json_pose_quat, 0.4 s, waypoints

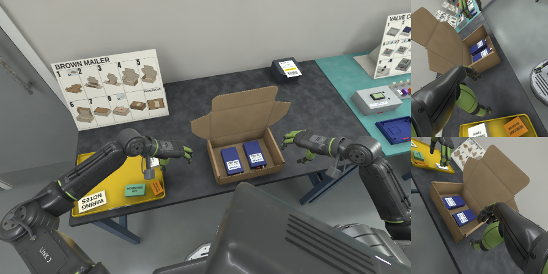R 368 -312 160, 15 14 -98, 82 53 21, 56, tips 15 11 125, 21 82 126, 4 82 125, -13 82 121, -27 85 109. L 437 92 121, 0 0 -100, -18 98 0, 80, tips 15 0 125, 23 -94 126, 6 -94 125, -10 -40 66, -22 -39 59. Base. Camera 66 58 848, 53 -11 -84, -22 -98 -1
{"right": {"position": [0.368, -0.312, 0.160], "rotation": [0.032, 0.475, 0.874, 0.100], "gripper": 0.056, "thumb": [0.015, 0.011, 0.125], "index": [0.021, 0.082, 0.126], "middle": [0.004, 0.082, 0.125], "ring": [-0.013, 0.082, 0.121], "little": [-0.027, 0.085, 0.109]}, "left": {"position": [0.437, 0.092, 0.121], "rotation": [0.002, -0.092, 0.996, 0.002], "gripper": 0.080, "thumb": [0.015, 0.000, 0.125], "index": [0.023, -0.094, 0.126], "middle": [0.006, -0.094, 0.125], "ring": [-0.010, -0.040, 0.066], "little": [-0.022, -0.039, 0.059]}, "base": [0.000, 0.000, 0.000]}

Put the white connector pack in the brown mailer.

{"right": {"position": [0.368, -0.313, 0.160], "rotation": [0.033, 0.471, 0.875, 0.101], "gripper": 0.055, "little": [-0.027, 0.086, 0.109]}, "left": {"position": [0.466, 0.122, 0.108], "rotation": [-0.001, -0.319, 0.948, 0.003], "ring": [-0.010, -0.040, 0.065], "little": [-0.021, -0.039, 0.059]}, "base": [0.001, 0.000, 0.000]}
